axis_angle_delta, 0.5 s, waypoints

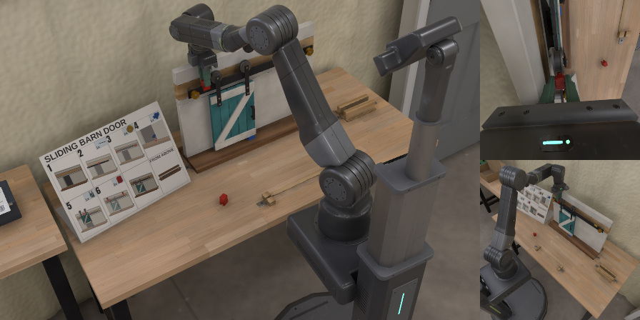R 652 152 330, 1 -1 -100, -100 -7 0, 17. Base. Camera -847 713 1430, 68 -30 -67, -44 -90 -4

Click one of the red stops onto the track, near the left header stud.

position: -0.1 -0.1 -0.8; rotation: -0.39 0.92 -0.04 0.1; gripper: 0.0
base: 0.0 0.0 0.0
